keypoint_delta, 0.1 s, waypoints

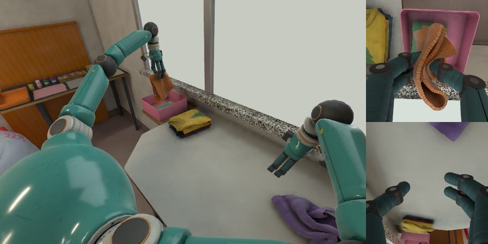R 275 464 414, -16 94 29, -70 10 -71, 49, tips 0 -33 145, 12 32 146, -12 33 146. L -166 354 996, 1 100 0, -63 1 78, 5, tips 0 11 144, 12 -10 146, -12 -13 145. Base. Camera 598, -4 56 83, 100 8 0

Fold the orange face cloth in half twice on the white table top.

R499499503505502500499502493t500501500i500499500m500500500 L499482494503501497498501505t500492497i500506497m500506498 B500500500
